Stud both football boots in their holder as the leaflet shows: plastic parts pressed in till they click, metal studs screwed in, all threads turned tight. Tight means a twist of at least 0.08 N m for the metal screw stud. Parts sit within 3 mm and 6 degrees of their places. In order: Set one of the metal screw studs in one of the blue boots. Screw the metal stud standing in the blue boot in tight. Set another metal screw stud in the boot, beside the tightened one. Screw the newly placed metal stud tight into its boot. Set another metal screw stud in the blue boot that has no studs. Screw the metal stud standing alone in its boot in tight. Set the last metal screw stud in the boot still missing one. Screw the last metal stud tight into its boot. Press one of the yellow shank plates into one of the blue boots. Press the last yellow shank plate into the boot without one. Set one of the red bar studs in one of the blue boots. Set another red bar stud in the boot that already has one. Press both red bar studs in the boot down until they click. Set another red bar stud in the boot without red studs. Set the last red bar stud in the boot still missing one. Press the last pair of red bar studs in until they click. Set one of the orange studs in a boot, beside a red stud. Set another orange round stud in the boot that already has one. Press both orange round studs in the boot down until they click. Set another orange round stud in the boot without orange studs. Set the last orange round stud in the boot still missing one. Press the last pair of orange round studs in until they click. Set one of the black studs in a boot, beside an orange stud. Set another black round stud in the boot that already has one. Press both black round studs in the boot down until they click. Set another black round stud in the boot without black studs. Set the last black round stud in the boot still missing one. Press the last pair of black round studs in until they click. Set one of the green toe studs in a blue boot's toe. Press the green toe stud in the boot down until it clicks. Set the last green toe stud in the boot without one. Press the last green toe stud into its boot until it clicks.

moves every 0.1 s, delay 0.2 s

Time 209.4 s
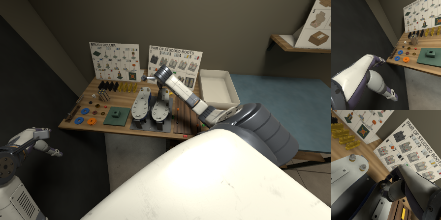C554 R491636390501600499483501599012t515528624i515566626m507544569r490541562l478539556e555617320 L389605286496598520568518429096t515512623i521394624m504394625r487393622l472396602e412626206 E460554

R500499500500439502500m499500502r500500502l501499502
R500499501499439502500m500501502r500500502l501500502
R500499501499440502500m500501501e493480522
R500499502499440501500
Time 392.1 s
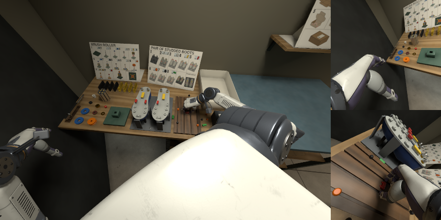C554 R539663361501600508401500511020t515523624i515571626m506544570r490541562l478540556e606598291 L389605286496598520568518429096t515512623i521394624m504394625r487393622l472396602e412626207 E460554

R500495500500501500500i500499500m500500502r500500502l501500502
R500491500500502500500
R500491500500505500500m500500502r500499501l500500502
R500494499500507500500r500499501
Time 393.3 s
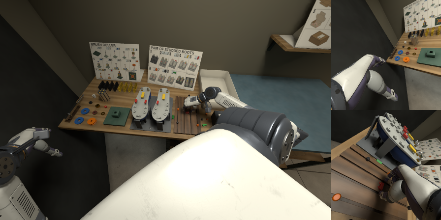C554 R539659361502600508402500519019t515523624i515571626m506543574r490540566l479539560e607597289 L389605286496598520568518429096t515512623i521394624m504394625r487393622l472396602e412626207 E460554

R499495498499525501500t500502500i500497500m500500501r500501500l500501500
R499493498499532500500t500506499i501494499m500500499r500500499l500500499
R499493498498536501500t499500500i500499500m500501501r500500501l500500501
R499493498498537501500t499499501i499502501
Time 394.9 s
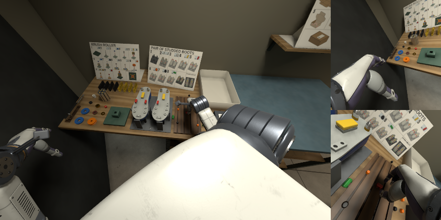C554 R539654358499600500511500599015t515526624i515568626m506544574r490540566l479539560e573628262 L389605286496598520568518429096t515512623i521394624m504394625r487393622l472396602e412626207 E460554

hold
R499506502500504499500
R499513505500508499500
R500518505e495502502
R500518503500503500500e503499500
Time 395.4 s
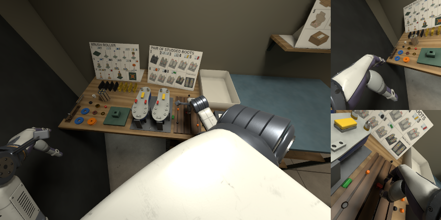C554 R539654358500600500512500599015t515526624i515568626m506544574r490540566l479539560e572629263 L389605286496598520568518429096t515512623i521394624m504394625r487393622l472396602e412626207 E460554

R501515501
R500512499
R500507499
hold
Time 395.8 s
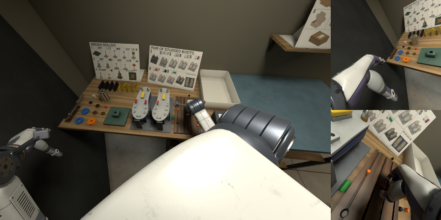C554 R539661360500600500518500598015t515526624i515568626m506544574r490540566l479539560e571629263 L389605286496598520568518429096t515512623i521394624m504394625r487393622l472396602e412626206 E460554

hold
hold
Rt500506500i500494500
hold
Ri501494500
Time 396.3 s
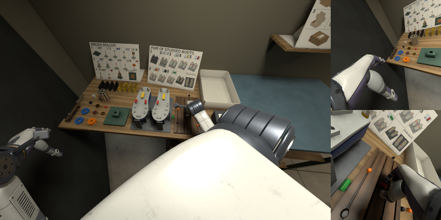C554 R539663360500600500518500598014t515526624i515567626m506544574r490540566l479539560e571629262 L389605286496598520568518429096t515512623i521394624m504394625r487393622l472396602e412626207 E460554

Rt500504500i501493500
Rt500504500i501494500
Rt500504500i501493500
Rt500503499i501494498
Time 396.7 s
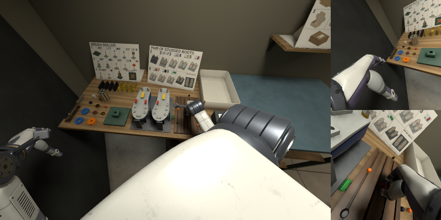C554 R539663360500600500518500598006t515532624i516561626m506544574r490540566l479539560e571629262 L389605286496598520568518429096t515512623i521394624m504394625r487393622l472396602e412626207 E460554

Rt501509497i502489496m500500498r500500497l500500498
Rt501514495i502485494m500500497
Rt501515495i502487495m500500497r500500497l501500497
Ri502485494m500500497r500500497
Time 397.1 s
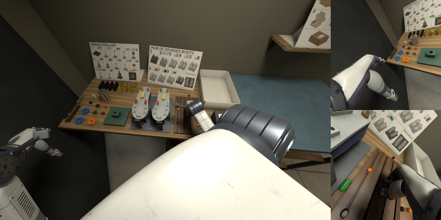C554 R539663360500600500518500598003t515533624i516557626m506544573r490540565l478540559e571629262 L389605286496598520568518429096t515512623i521394624m504394625r487393622l472396602e412626207 E460554

Rm500500497r500500497l501501498
Rm500500497r500500497l500500498
hold
Rm500500497r500500497l500500498
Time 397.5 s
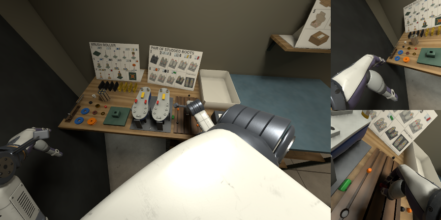C554 R539663360500600500518500598001t515534624i516557625m506544570r490540562l479540556e571629262 L389605286496598520568518429096t515512623i521394624m504394625r487393622l472396602e412626207 E460554

hold
R500498500m500500497r500501498l500501498
R500493500500499500500
R501490500500496500500m500500497r499501498l500501498
R501492500500492500500
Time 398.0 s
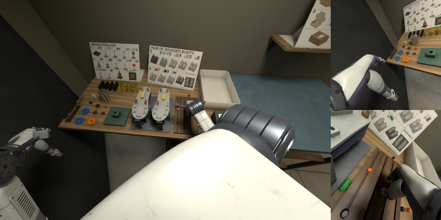C554 R539663360500600500518500598001t515534624i516556625m507544566r490540558l479540553e571629262 L389605286496598520568518429096t515512623i521394624m504394625r487393622l472396602e412626207 E460554

R502495500500489500500
R502497500500488500500m500501499r500502499l500501499
R502497500500487500500
R502498500500486500500
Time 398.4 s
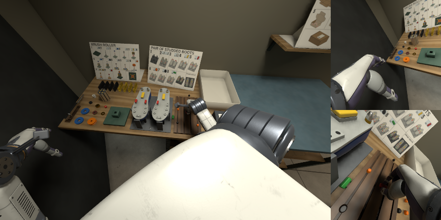C554 R539660360500600500509500600002t515534624i516556625m507545563r490541556l478541551e575627263 L389605286496598520568518429096t515512623i521394624m504394625r487393622l472396602e412626207 E460554

R502498500500485500500
R503498500500485500500
R503498500500485501500
R503498500500485501500
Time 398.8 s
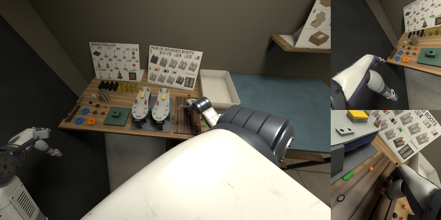C554 R540659360501600500491500600002t515534624i516556625m507545562r490543556l478542551e583623264 L389605286496598520568518429096t515512623i521394624m504394625r487393622l472396602e412626207 E460554

R503499500500484500500
R504499499500483500500
R504499500500482500500
R504499500500482501500
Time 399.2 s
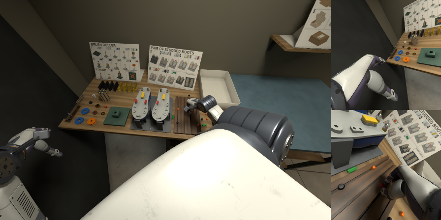C554 R541658360501600500467500594002t515534624i516556625m507546562r490543556l478542551e594615267 L389605286496598520568518429096t515512623i521394624m504394625r487393622l472396602e412626207 E460554

R503499500500481500500
R504499499500480500500
R504499499500480500500
R504500500499480501500
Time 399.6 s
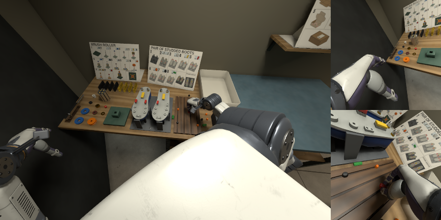C554 R542658359500600500448500585002t515534624i516556625m507546562r490543556l478542551e601608271 L389605286496598520568518429096t515512623i521394624m504394625r487393622l472396602e412626207 E460554

R504500500499480501500
R504500500500480500500
R504500500500480500500
R504500500500480500500
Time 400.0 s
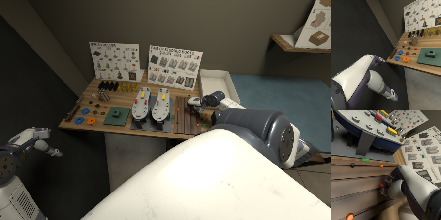C554 R544657359500600500426500568002t515534624i516556625m507546562r490543556l478542551e609598278 L389605286496598520568518429096t515512623i521394624m504394625r487393622l472396602e412626207 E460554

R504500500500481500500
R503500499500481500500
R503500499499482500500
R503500500499483501500
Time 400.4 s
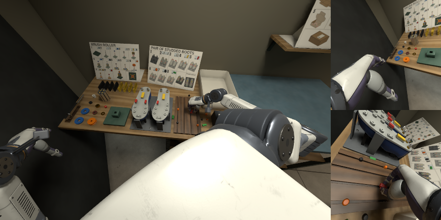C554 R545657359500600500411500546002t515534624i516556625m507546562r490543556l478542551e612591284 L389605286496598520568518429096t515512623i521394624m504394625r487393622l472396602e412626207 E460554

R503501500500483500500
R503501500500483500500
R503501499500484500500
R503501499499485500500
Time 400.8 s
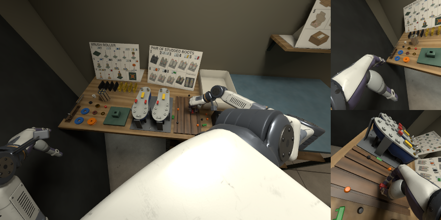C554 R546658359500600500403500523002t515534624i516556625m507546562r490543556l478542551e612590289 L389605286496598520568518429096t515512623i521394624m504394625r487393622l472396602e412626207 E460554

R503501499500485500500
R503501500500485500500
R502501500500485500500
R502501500499486500500
